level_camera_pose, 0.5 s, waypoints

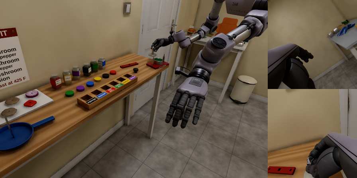R 187 400 1320, -64 64 -41, -54 0 84, 7, tips 15 36 124, 21 57 126, 5 58 125, -11 51 122, -29 53 109. L 152 323 387, -23 88 -42, 48 48 74, 96, tips 15 12 123, 26 -105 124, 5 -106 125, -16 -106 122, -40 -102 103. Base. Camera 1383, 4 51 86, 100 -8 0
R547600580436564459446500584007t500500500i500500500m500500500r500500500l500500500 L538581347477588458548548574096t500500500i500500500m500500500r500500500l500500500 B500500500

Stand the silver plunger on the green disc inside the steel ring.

R559602569443564449434500575000t504521492i499486495m500491496r499501500
